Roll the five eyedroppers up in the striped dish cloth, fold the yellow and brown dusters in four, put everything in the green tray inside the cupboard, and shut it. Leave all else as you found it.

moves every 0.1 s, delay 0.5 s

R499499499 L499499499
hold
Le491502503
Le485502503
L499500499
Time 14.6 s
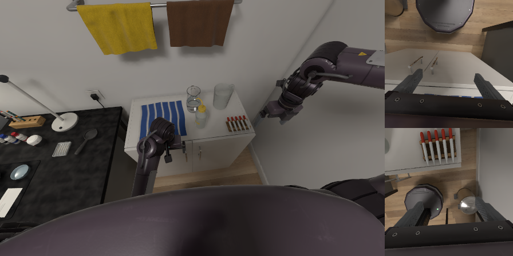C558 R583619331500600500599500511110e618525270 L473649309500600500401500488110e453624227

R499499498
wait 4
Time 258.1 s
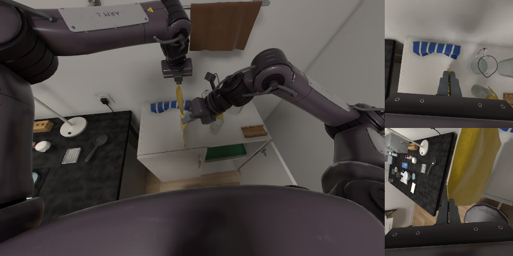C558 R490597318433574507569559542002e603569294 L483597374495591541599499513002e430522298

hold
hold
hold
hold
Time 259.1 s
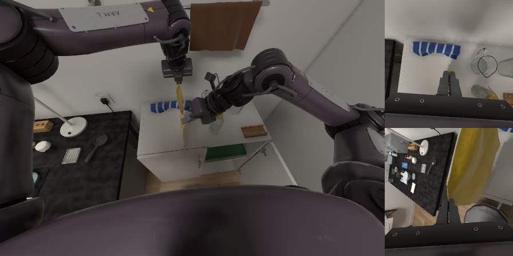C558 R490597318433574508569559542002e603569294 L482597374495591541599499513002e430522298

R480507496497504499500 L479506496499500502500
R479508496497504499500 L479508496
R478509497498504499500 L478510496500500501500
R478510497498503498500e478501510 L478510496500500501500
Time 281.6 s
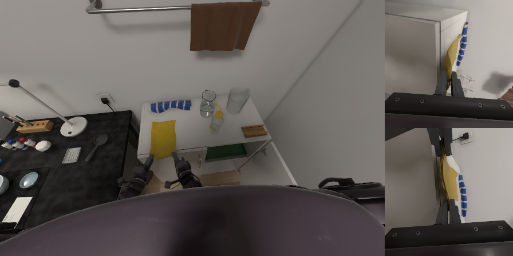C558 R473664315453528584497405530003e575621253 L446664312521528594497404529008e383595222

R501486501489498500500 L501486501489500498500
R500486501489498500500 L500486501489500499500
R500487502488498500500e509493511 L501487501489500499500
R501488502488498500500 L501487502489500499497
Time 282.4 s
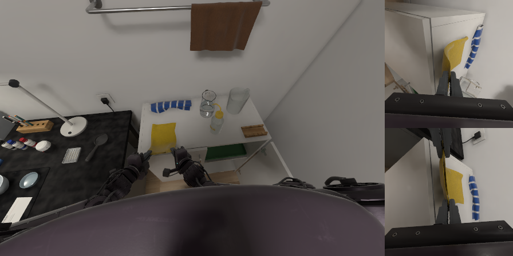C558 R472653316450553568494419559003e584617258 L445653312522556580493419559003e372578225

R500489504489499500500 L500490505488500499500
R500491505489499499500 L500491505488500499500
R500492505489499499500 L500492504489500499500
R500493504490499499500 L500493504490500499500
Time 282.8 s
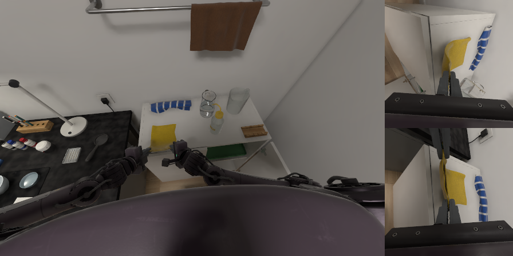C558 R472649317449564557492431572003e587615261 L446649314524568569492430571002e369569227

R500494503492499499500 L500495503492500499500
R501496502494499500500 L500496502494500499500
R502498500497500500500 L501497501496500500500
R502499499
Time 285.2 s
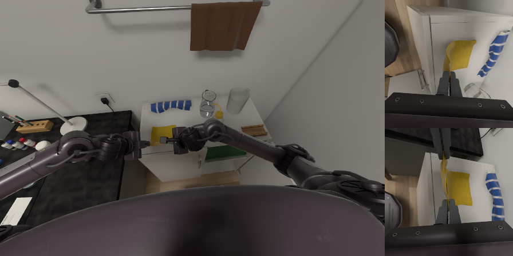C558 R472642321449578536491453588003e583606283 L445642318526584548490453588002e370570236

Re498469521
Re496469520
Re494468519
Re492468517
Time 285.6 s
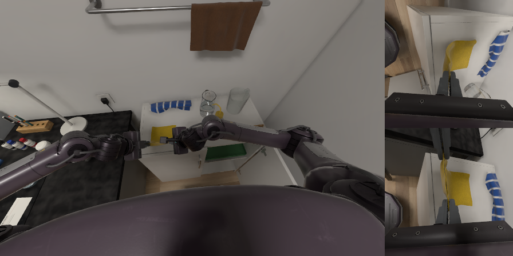C558 R472642321449578536491453588003e585594295 L445642318526584548490453588002e370570236

Re491467516
Re488465515
Re485465513
Re484466511
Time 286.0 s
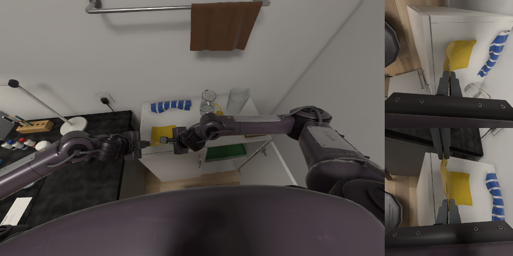C558 R472642321449578536491453588003e585581304 L445642318526584548490453588002e370570236

Re482464510
Re480465507
R501500502498500500500e484473505 L500500502498500500500
R500500508494500499500e493486501 L500501508495500499500
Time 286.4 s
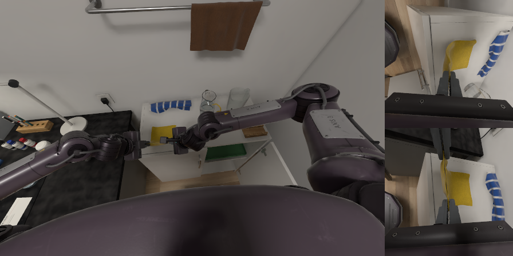C558 R472642321449578536491453588003e581566311 L445642318526584548490453588002e370570236

R500501514492499499500e499494500 L500500514492500499500
R500501517490500499500 L499500517490500499500
R500501517489500499500 L499501516489500499500
R499500515489500499500 L499501515489500500500
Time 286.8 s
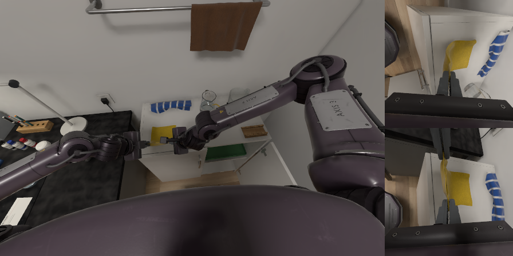C558 R472642321449578536491453588003e573551315 L445642318526584547490454588002e370570236

R500502513490500498500 L499502513490500500500e513507530
R500503511490500498500 L499503512490500500500e512502529
R500504511490500499500 L499504511490500500500e512499529
R500505511491500499500 L500505511490500500500e512497528
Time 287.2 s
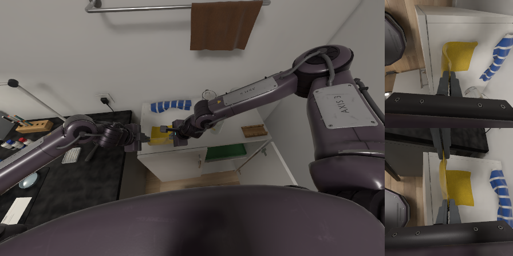C558 R471642328450583525490465593003e571546315 L444642324528589536489465593002e373576243

R500506511491500498500 L500506511490500500500e512495527
R500507510490500498500 L500507510490500499500e513494527
R499507510490500499500 L499507510490500499500e514493527
R499507510491500499500 L499507510491500500500e515492527
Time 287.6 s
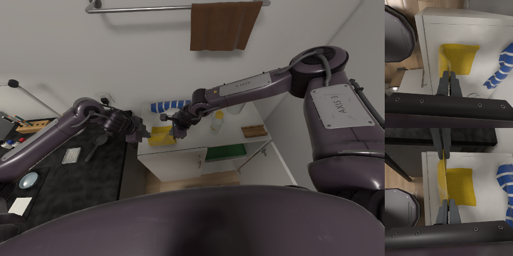C558 R470644335452587510489483598003e569547316 L443645331528594520489482598002e380579259

R500509512492500498500 L500508511491500500500e518491528
R500512514492500497500 L500511514492500500500e521491528
R499513516493500497500 L499513516493500501500e525493529
R499515515494500497500 L499514515493500501500e528493529
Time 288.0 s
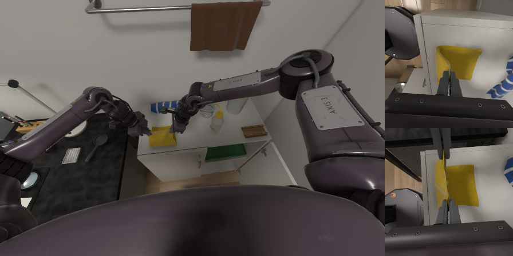C558 R470647339454589498489496599003e565548316 L443648336530595507489496599002e383577267

R500514514494500497500 L500514514493500500500e531492528
R500513513494500497500 L499513513494500500500e533492527
R500512512495500498500 L499512512495500501500e535494523
R500511510497500499500 L500511511497500501500e536495521
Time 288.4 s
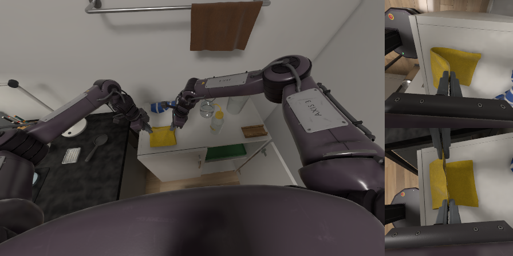C558 R469652345457589487489509599003e557552317 L442652342530595494489509599002e390574278

R500510509498500500500 L500511509497500501500e540497518
R500511509497500500500 L500511507497500501500e548501519
R501512508497501499500 L501513506497499500500e554505516
R501509507498501500500 L500511505498499500500e552509511
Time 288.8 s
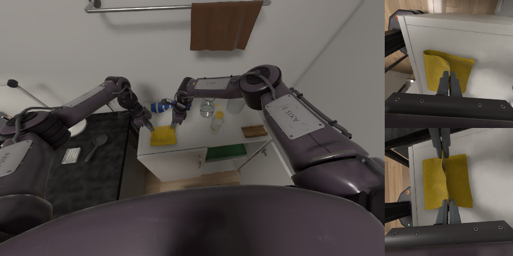C558 R468659352461590478489519598003e544557316 L441659348530594484490519598002e402570289

R501505504499500500500 L500502505499500501500
R501500500 L501497501
hold
R502498496500500500500 L500499495500500500500
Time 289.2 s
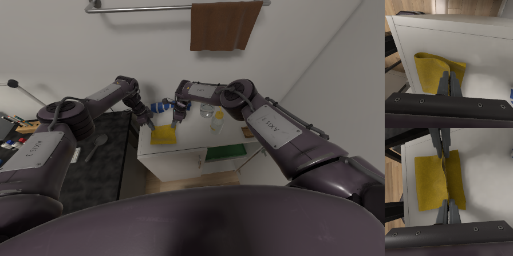C558 R468664357462589473490524596003e532565312 L441665353529593480489524596002e418569297

L500499495
hold
hold
hold
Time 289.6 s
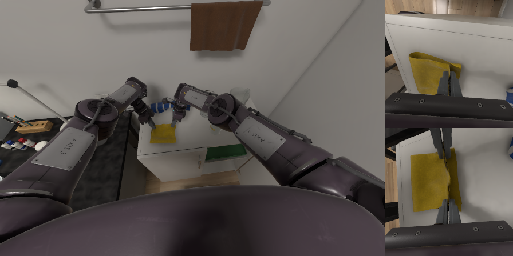C558 R467667359462588472490526596003e524572307 L441667356529593478489526596002e433571300

R503498496
R504497495
R504497495
hold
hold
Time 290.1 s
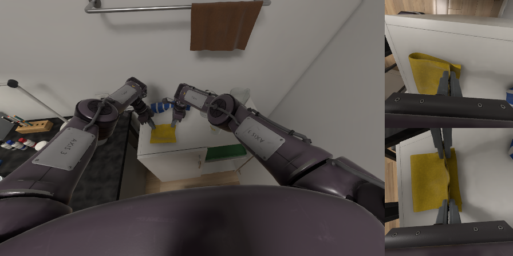C558 R467667359462588472489526596003e524573307 L440667356529593478489526596002e433571300

R503501498503500501500 L501503495503500500500e491502498
R502503499505500501511 L501504497506500501511
R502501499505500500500 L500500498505500501500
R501498499504500500519 L500497498503500500519
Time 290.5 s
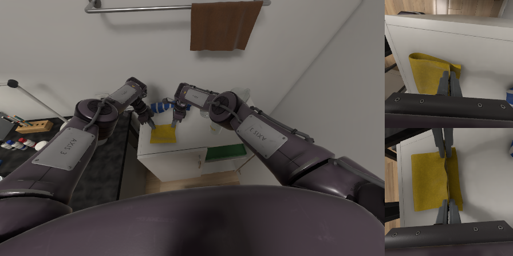C558 R468666358462588472489526596003e525571308 L440667356529593478489526596002e433571300

R502497500503500501500 L501497498503500500500
R503497500503500501522 L502496499504500501508
R502496502503500501500 L501496501504500501500
R501495503503500500500 L500495502503500500500
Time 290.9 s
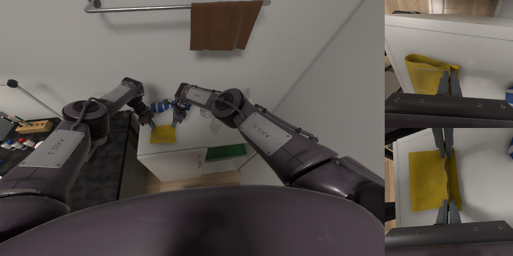C558 R468668359462589476489521597003e527570309 L440668357528594483489521597002e428571300

R501491505504501500500 L500491504504500500500
R501488505504501501500 L501488504504500501500
R502492502 L501491501
L501496499
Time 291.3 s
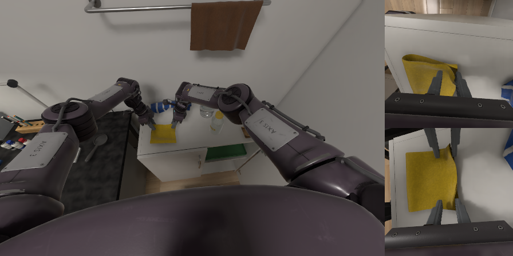C558 R468667360461590481489516598026e531567311 L440667358527596488489515598026e418570297

hold
hold
hold
hold
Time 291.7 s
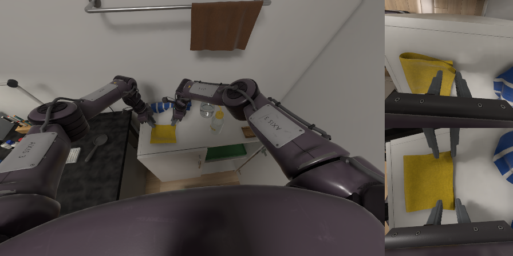C558 R468663363460591486490511599026e534565312 L440664360527596493489510599026e414568296

R501498498 L501499496
R500498498 L501499494
R500499498
hold
hold
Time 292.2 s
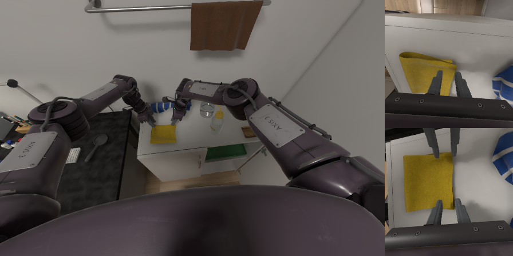C558 R468664363460591486490511599026e534565313 L440664361527596493489511599026e415568296

R508491495503500500503 L508494495502500502509
R514482492507500501506 L514489492503500504515
R519473488510500503500 L517490490504500504500
R522467485511499503509e558482505 L520494490504500504518
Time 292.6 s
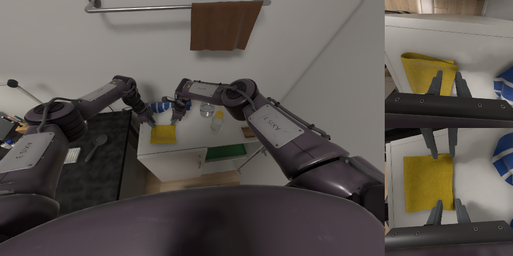C558 R467663363460591486489511599026e533565312 L440664360527596493489511599026e413568296

R523463485512499503500e556483499 L523498489503500504500
R524463483513500503500e553479495 L524501489502500503504
R523464482515499504500 L523504488501501503500
R522466481516499503500 L522505488502501503500
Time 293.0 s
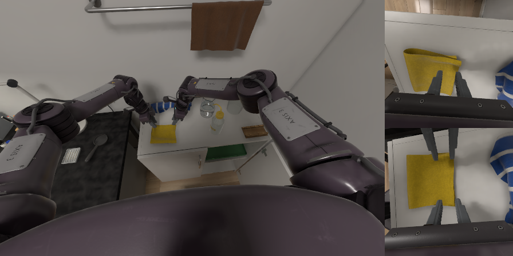C558 R471659361459591492490504599026e543560315 L444661358523597496489507599026e409567294

R521467479516499503500 L518506490502500503500e509501505
R521468478516499503500 L513506492501500502500e509502504
R522469479516499503500 L509507495e508504503
R522469481516499503500 L505509495500500500503
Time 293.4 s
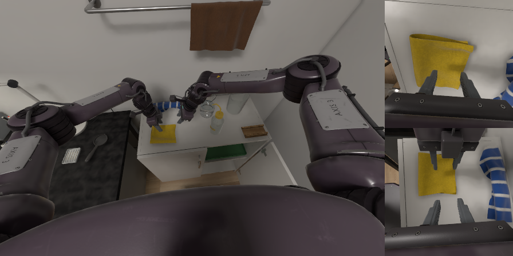C558 R481643355455589511490483598035e569551315 L453661354518598500489502599048e406568293

R522470486516499503500 L503509496
R523471491516500503500e533497471 L503509497
R523475498516500502500 L503509498
R522477504517500502500 L501508498
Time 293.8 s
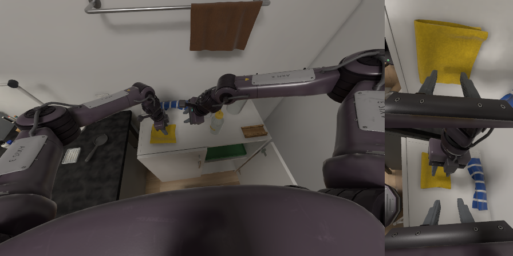C558 R490628347451581532490458590035e589544308 L460664350514599501489500599048e408569294

R523479507517501501500 L500505498
R525479508516502501500 L501501498
R525479509516501501500 L506499494500500500497
R526480511517501501500 L513499490500500500496
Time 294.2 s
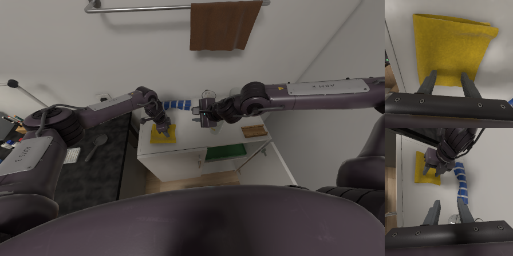C558 R500615342447568551492437577035e606542295 L462669350514599501489500599051e410571294

R527480512517501502500 L518499488501500500509
R528481513517501502500 L519499488
R528482513518501501500 L519499488500500500500
R528484514518502501500 L519500489
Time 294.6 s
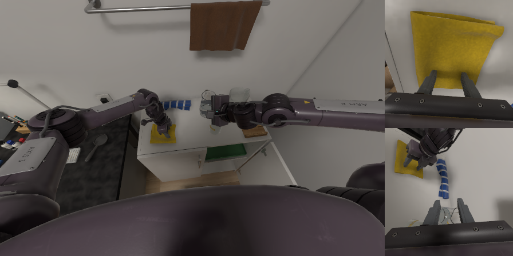C558 R511606346447553567494420559035e618545280 L462671349514599501489500599051e411572294

R527487514517502501500 L519500489
R526489514517501501500 L519499489
R524492514517502501500 L519499489
R522494513517503502500 L520500490
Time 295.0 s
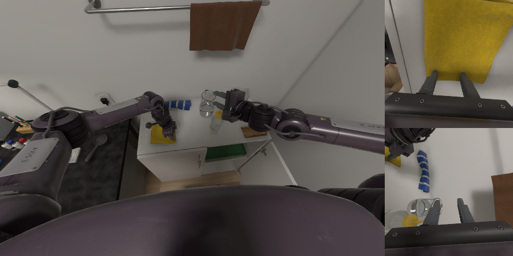C558 R525597353448530580497406534035e626551262 L471670344514599502489500599050e412574294

R521495514517502503500 L520500490
R521495515517502503503e493510520 L520499491
R520495516517503503500e491513524 L521499491
R519496517517503503500e489514527 L521499491
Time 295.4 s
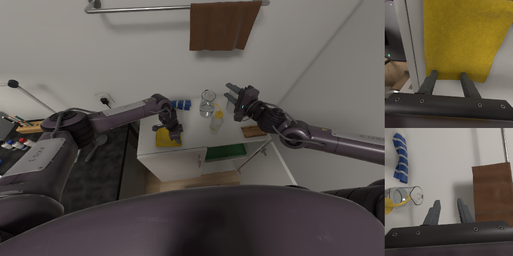C558 R536592359449510586499401512035e626552258 L479670340514599502489500599050e415575295

R518495518517503503500 L520500492
R518497519516503502500 L520500492
R517497518516503502500e483523524 L520499492
R515497516514502503500e483527519 L520499493
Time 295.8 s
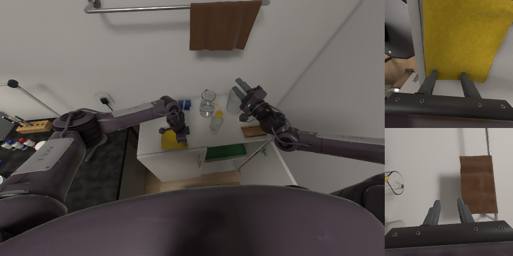C558 R546591366452487587503401486035e625555264 L488670336514599502489500599050e419577296

R513498514512502502500e484526514 L517499494
R510499512510502501500e485524511 L512499495
R507500508507502501500e487520508 L506499497
R504499505505501501500e489515507
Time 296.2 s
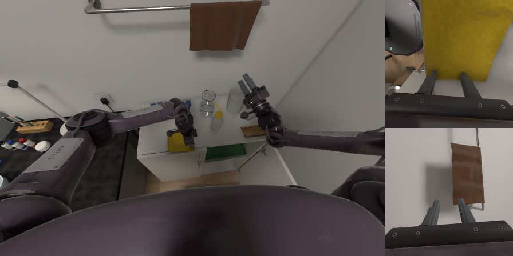C558 R554590374456464582505408462038e619562276 L498671333514599502489500599050e426578297

R502498502503501501500e493509504
hold
R499499498500500500500
hold
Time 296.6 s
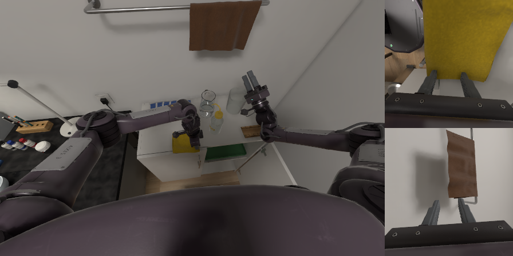C558 R560590380460449576506416446038e612572282 L504670331514599502489500599050e431579298

hold
R499499499
L498500499
L497500501
hold
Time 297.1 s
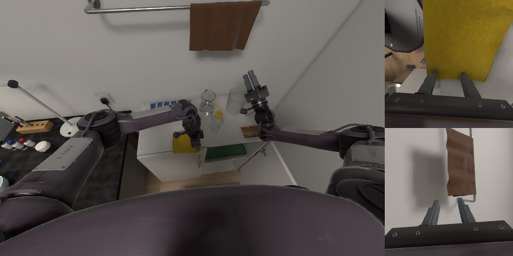C558 R561590382461445574507418443038e610576283 L505671331514599502489500599050e432579298

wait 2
L499501499
hold
L499501499
L500501499
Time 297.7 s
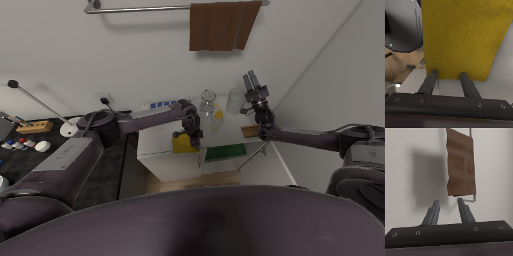C558 R561590382461445574507418443038e610576283 L504671331514599502489500599050e432579298

L502501496
L505501494
L509500492
L511500491
L511501490
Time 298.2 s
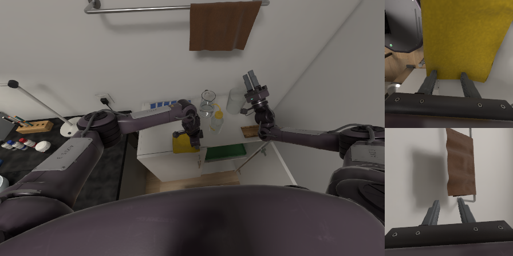C558 R561590382461445574507418443038e610576283 L504671332514599502489500599050e432579298

L511500490
L509500491
L507500493
L504500495
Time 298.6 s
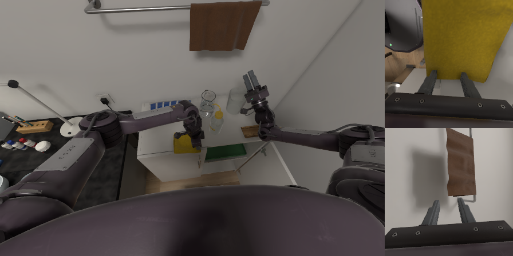C558 R561590382461446574507418443038e610576283 L507671330514599502489500599050e433580298

hold
hold
hold
L498490499502500499500
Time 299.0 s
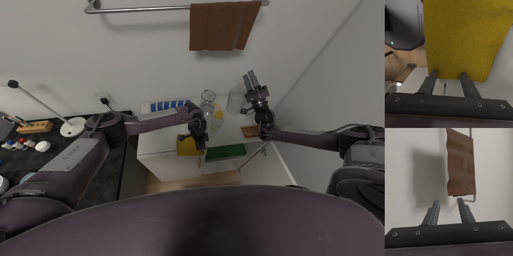C558 R561590382461445574507418443038e610576283 L511671327514599502489499599050e436581298

L497479498504500498497
L496472499507500497500e483489503
L495471501509501497496e480486503
L493472503512502496500
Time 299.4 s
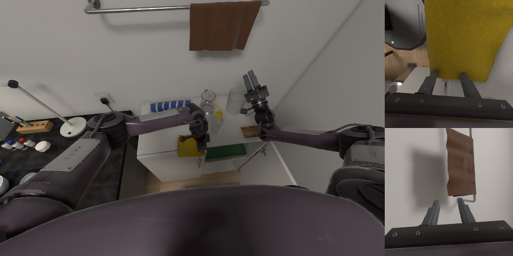C558 R561590382461445574507418443038e610576283 L512671326514599502489499599050e437581298

L492474505515503496500
L491474506516503496500
L490474507516503495497
L489474508517503495500
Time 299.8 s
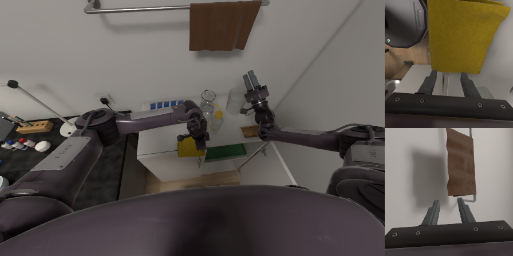C558 R561590382461445574507418443038e610576283 L511662326517598510489492599050e431578298

L488474509517503495500
L489475509516503495500
L490476510516503495500
L492477511517503495500e475489488
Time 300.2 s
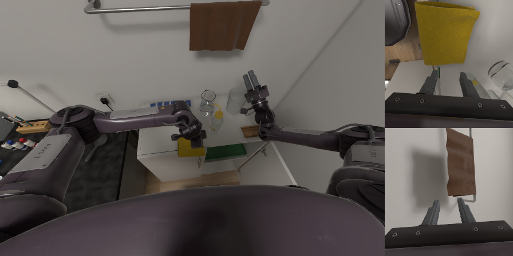C558 R561590382461445574507418443038e610576283 L508650328524592530492471595043e420574297

L493478510517503495497
L495479510517503496500
L497480510517503497500
L498480511517503499500
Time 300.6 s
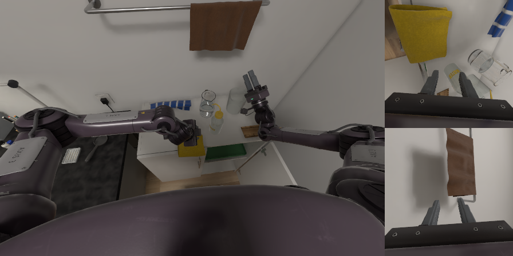C558 R561590382461445574507418443038e610576283 L504639333532580551493448585043e407570293

L498481511517502500500
L498482511518502501500
L498482511518502501500
L498482512518502500500
